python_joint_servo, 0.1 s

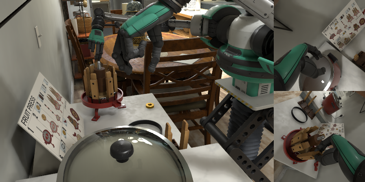R joints 92 50 -75 44 120 -90 -98, 591 -385 259, 25 3 -97, 0 100 3, 5, tips 16 36 125, 24 55 126, 7 55 125, -10 42 56, -22 42 51. L joints 104 60 -66 87 86 -88 12, 537 313 428, -1 -1 -100, -96 27 0, 33, tips 15 -23 124, 23 -71 126, 6 -71 125, -10 -40 66, -22 -39 59. Torso joints 315. Base. Camera 649 781 591, -20 -89 -42, -97 23 -3
right.servo_j([1.614, 0.877, -1.317, 0.772, 2.090, -1.564, -1.714])
right.gripper.move(0.005)
right.move_thumb(0.016, 0.036, 0.125)
right.move_index(0.024, 0.055, 0.126)
right.move_middle(0.007, 0.055, 0.125)
right.move_ring(-0.010, 0.042, 0.056)
right.move_little(-0.022, 0.042, 0.051)
left.servo_j([1.813, 1.054, -1.143, 1.518, 1.509, -1.532, 0.202])
left.gripper.move(0.033)
left.move_thumb(0.015, -0.023, 0.124)
left.move_index(0.023, -0.071, 0.126)
left.move_middle(0.006, -0.071, 0.125)
left.move_ring(-0.010, -0.040, 0.066)
left.move_little(-0.022, -0.039, 0.059)
torso.move(0.315)
base.move(0.000, 0.000, 0.000)

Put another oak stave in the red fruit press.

right.servo_j([1.593, 0.905, -1.312, 0.856, 2.090, -1.521, -1.666])
right.gripper.move(0.000)
right.move_thumb(0.018, 0.057, 0.117)
right.move_index(0.022, 0.044, 0.122)
right.move_middle(0.006, 0.046, 0.121)
right.move_ring(-0.010, 0.043, 0.056)
left.gripper.move(0.034)
left.move_ring(-0.010, -0.040, 0.065)
